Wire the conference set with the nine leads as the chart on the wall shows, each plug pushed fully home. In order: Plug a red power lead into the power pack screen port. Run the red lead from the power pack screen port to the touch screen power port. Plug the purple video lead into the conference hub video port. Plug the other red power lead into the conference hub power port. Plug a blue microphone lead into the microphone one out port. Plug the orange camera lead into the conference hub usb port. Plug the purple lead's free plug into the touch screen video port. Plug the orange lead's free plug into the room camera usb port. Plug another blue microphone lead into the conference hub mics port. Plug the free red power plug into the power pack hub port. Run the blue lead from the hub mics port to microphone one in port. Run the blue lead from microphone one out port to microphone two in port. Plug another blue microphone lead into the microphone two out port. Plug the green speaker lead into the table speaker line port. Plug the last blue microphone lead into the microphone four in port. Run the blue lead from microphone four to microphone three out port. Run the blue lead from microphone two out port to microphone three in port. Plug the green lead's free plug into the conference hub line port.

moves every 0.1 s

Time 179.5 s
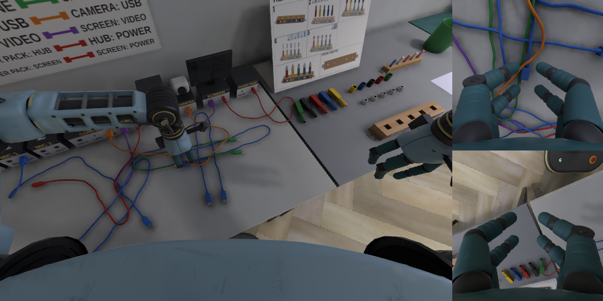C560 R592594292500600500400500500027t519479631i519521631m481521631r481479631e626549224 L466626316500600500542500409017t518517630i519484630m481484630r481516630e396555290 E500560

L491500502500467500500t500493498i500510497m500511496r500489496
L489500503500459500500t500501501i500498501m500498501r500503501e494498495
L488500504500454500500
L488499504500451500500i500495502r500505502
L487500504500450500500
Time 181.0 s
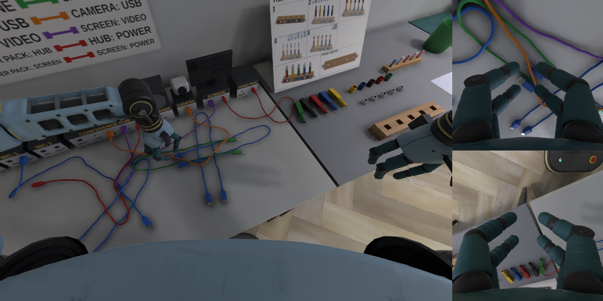C560 R592595292500600500400500500027t519479631i519521631m481521631r481479631e626549224 L451626322500600499553500585020t518518631i519482631m481482631r481518631e388556282 E500560

L488499504500466501500e496501495
L488500504500481500500
L489500504
L490500503
L492499502
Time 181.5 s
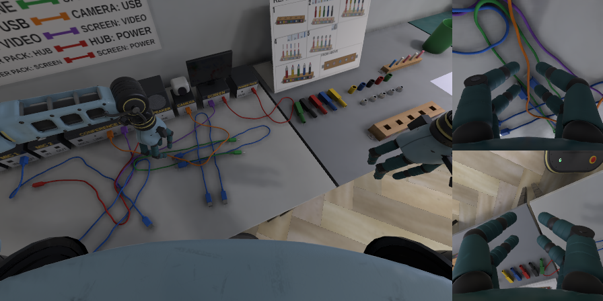C560 R592595292500600500400500500027t519479631i519521631m481521631r481479631e626548224 L446627324500600499531500595020t518518631i519482631m481482631r481518631e386556279 E500560

L494499501
hold
L498500500
hold
hold
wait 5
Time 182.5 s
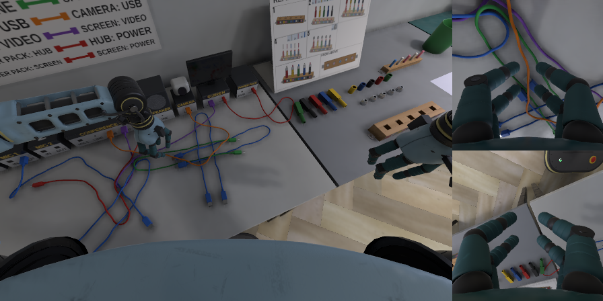C560 R592595292500600500400500500027t519479631i519521631m481521631r481479631e626548224 L445626324500600499531500595020t518518631i519482631m481482631r481518631e386556279 E500560

L499509499500495501500
L499518499501491501500
L498524499501489501500
L498524498501490500500
L498519498
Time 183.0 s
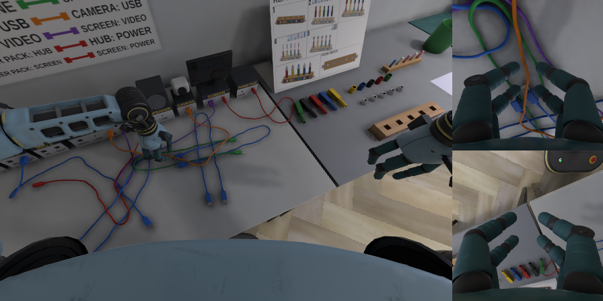C560 R592595292500600500400500500027t519479631i519521631m481521631r481479631e626548224 L445634324499600500520500598020t518518631i519482631m481482631r481518631e387559279 E500560

L498513498
L499506499
hold
hold
Lt500495500i500505500m500505500r500495500
hold
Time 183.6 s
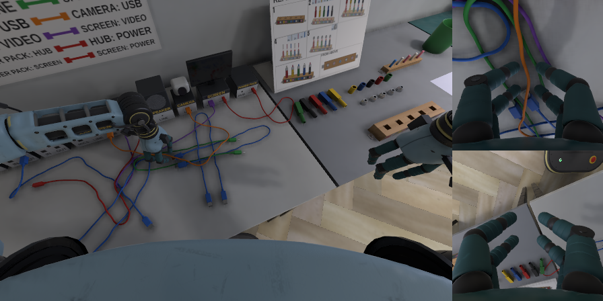C560 R592595292500600500400500500027t519479631i519521631m481521631r481479631e626548224 L445637324499600500518500598018t518517631i519483631m481483631r481517631e387560279 E500560

Lt500495500i500505500m500505500r500495500
Lt500495500i500505500m500505500r500495500
Lt500495500i500505500m500505500r500495500
Lt500495500i500505500m500505500r500495500
Lt500495500i500505500m500505500r500495500
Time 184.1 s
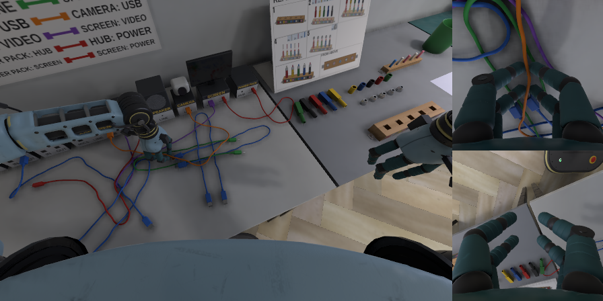C560 R592595292500600500400500500027t519479631i519521631m481521631r481479631e626548224 L445637324499600500518500598003t518509631i519490631m481490631r481510631e387560279 E500560

Lt500495500i500506500m500505500r500494500
Lt500494499i500507499m500506499r500493499
Lt500493499i500508499m500507499r500492499
Lt500491496i500512494m500512494r500487494
Lt500478487i500532480m500532480r500468480
Lt500467476i500545461m500545462r500455461
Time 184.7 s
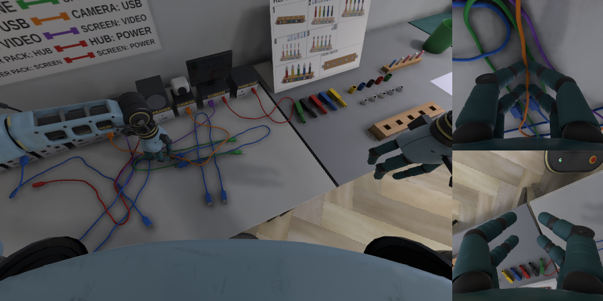C560 R592595292500600500400500500027t519479631i519521631m481521631r481479631e626548224 L445637324500600500518500598000t518507632i519491632m481492632r481507633e387560279 E500560

Lt500465473i500548455m500547456r500453455
L499499499i500547456
L498493499t501466474
L496485499
L493476499
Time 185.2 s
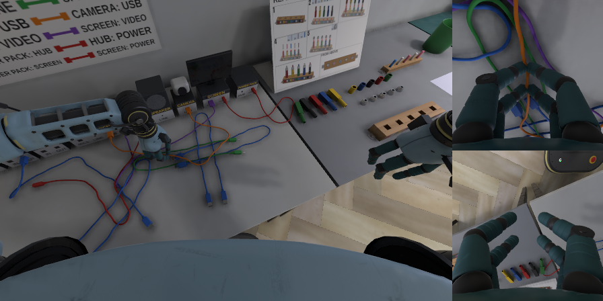C560 R592595292500600500400500500027t519479631i519521631m481521631r481479631e626548224 L444635324500600500518500598000t518505632i519493632m481493632r481506632e386559278 E500560

L490469498
L487466497
L484466496
L481467495
L480468494
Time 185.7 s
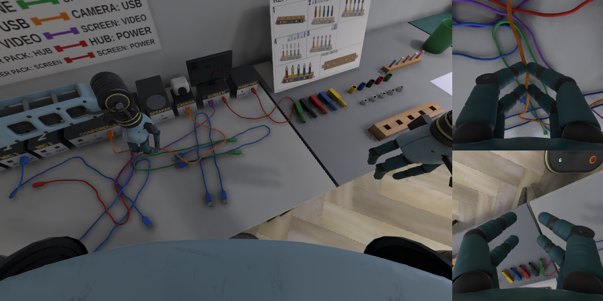C560 R592595292500600500400500500027t519479631i519521631m481521631r481479631e626548224 L438621323500600501518499598000t518505632i519493632m481493632r481506632e382555273 E500560

L483473494
L487480496
L492489497
hold
hold
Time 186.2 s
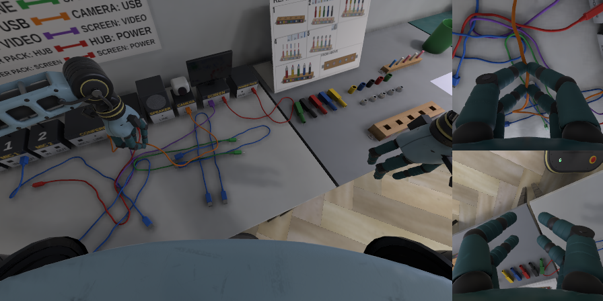C560 R592595292500600500400500500027t519479631i519521631m481521631r481479631e626549224 L433613322500600500518500598000t518505631i519493632m481493632r481506632e379552268 E500560

hold
L494496497
L487492495
L477487492500501500500
L469484489500502500500r500456457
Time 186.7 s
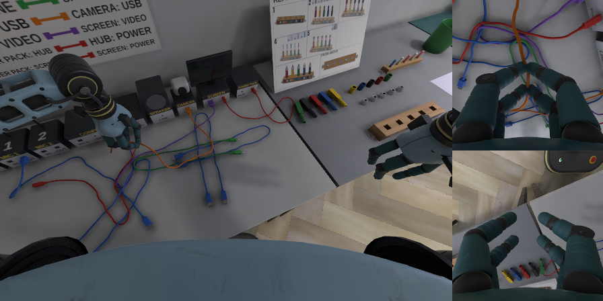C560 R592595292500600500400500500027t519479631i519521631m481521631r481479631e626548224 L428610320500600500519500598000t518505631i519493632m481494632r481504631e377551265 E500560

L462483487500503500500
L456484485500503500500
L452489484499503500500
L450495484499503500500
L450503484500503501500
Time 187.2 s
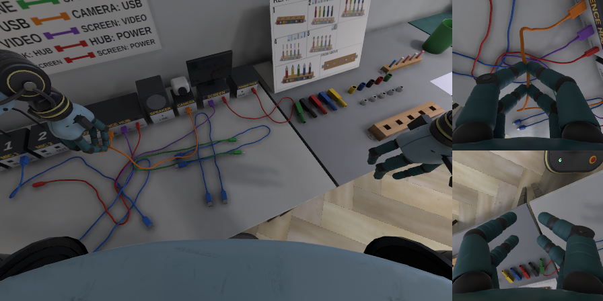C560 R592595292500600500400500500027t519479631i519521631m481521631r481479631e626549224 L409606314500600500523500597000t518505631i519493632m481494632r481504631e373549249 E500560

L451510485500503501500
L452516485500503501500
L454521486500503500500
L457526487500503500500e499501478
L460531488500503501500i500545457e500502483
